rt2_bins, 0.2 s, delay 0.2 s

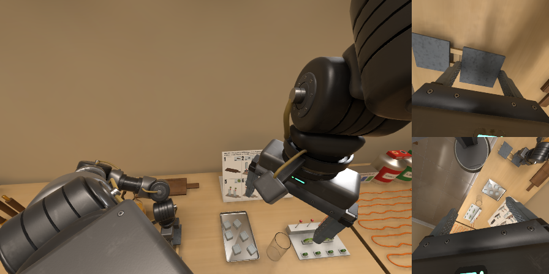R 312 54 587, 0 0 -100, 0 100 0, 110. L 243 383 66, 0 0 -100, 70 72 0, 84. Base. Head 41 37. Camera 115 58 856, 60 53 -60, 66 -75 0

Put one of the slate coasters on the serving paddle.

0 128 128 128 128 128 128 0 141 161 135 128 128 128 83 128 128 128 128 128
